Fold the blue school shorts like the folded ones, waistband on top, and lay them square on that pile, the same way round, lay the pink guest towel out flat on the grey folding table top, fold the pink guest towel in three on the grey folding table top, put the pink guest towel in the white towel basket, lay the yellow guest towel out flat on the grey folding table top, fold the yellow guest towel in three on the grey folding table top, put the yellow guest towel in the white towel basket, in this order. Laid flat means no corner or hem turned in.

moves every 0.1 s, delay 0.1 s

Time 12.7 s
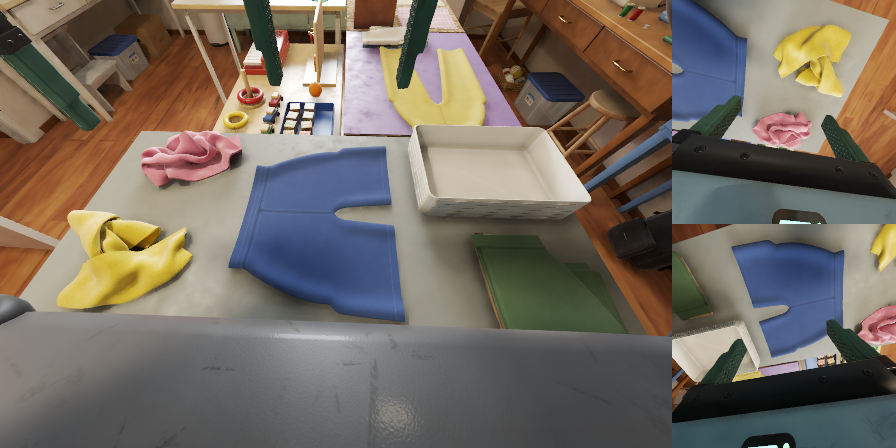C559 R501528306500600500400500504110e569508293 L417538304499600500400499504110e373489243

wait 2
L498500499500499500500
L495501499500498500500
L492501498500497499500
L490502497501496499500e494504491
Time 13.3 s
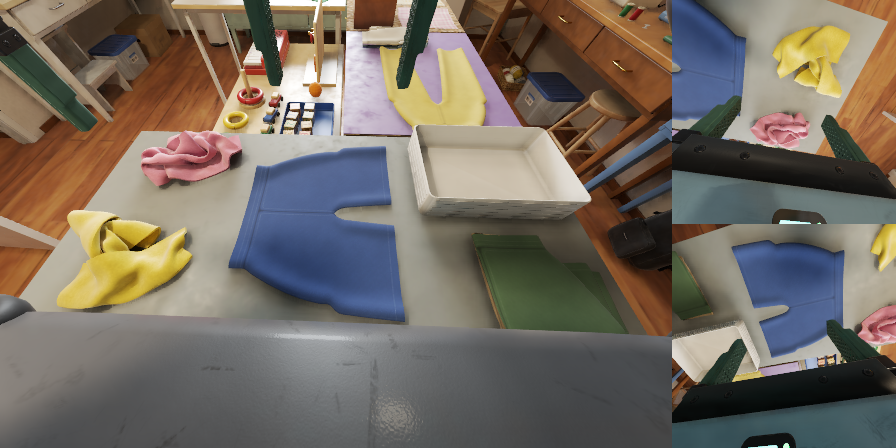C559 R501528306500600500400500504110e569508293 L416538304499600500400499502110e372490242

L488503496501494499500e494503488
L486504494501493499500e492507488
L484505493500493498500e490510487
L482506493500492497500e489512485
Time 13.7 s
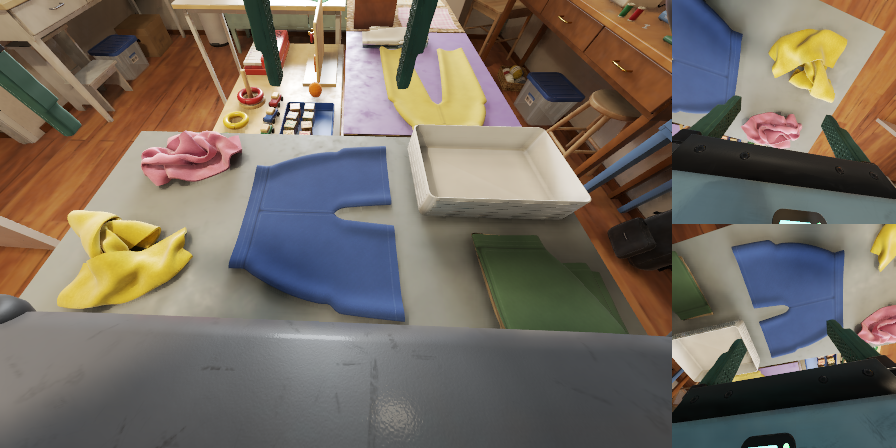C559 R501528306499600500400499504110e569508293 L410540302501600501400501493110e369492238

L482508492501492497500e488515484
L483511491501491497500e488517484
L485513491500491496500e488519485
L486514491499491495500e488521487
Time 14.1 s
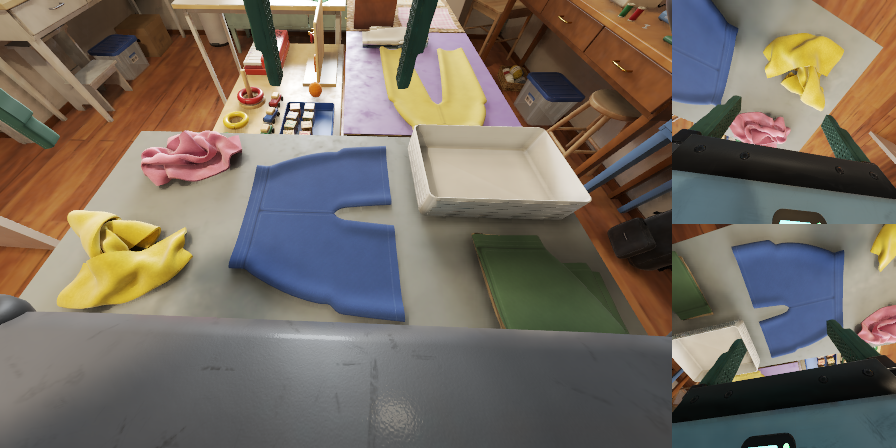C559 R501528306499600500400499504110e569508293 L403544298506600503402507480110e364499231

L489517491499492494500e488524487
L492519492499492494500e489526489
L496521493499493494500e490529493
L501522494498494493500e490532495
